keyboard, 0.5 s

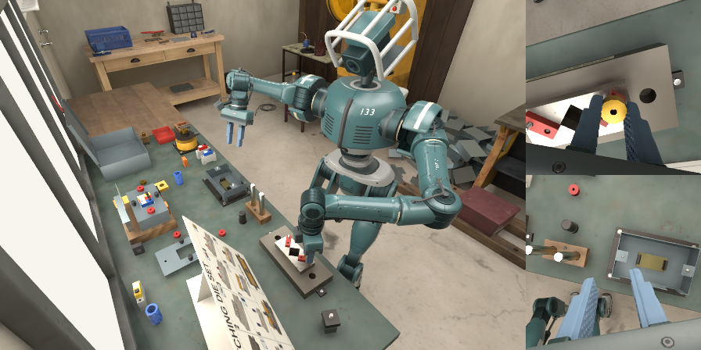R -119 536 899, -16 95 -27, -85 1 53, 34. L 115 712 531, 1 100 0, 8 0 -100, 23. Base. Camera 788, -2 61 79, 100 3 0

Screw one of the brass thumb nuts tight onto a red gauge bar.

L> q10 z15
